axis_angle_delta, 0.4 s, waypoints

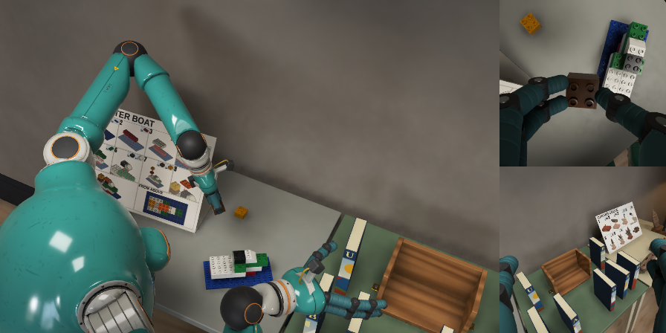R 428 -381 534, 97 7 -21, 6 -100 -4, 126, tips 0 -75 146, 12 74 147, -12 74 147. L 394 167 201, 29 -5 -96, -9 -100 2, 25, tips 0 20 145, 12 -22 146, -12 -22 146. Base. Camera -76 -911 1439, 34 65 -68, 91 -41 6

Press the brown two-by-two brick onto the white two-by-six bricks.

right position: 0.0 0.0 0.1; rotation: -0.07 -0.98 0.18 0.2
left position: -2.7 -7.2 -7.7; rotation: 0.30 0.72 -0.63 16.1; gripper: 1.0; thumb: 0.0 -3.1 -1.6; index: 0.0 2.7 -1.1; middle: 0.0 2.6 -1.1
base: 0.0 0.0 0.0
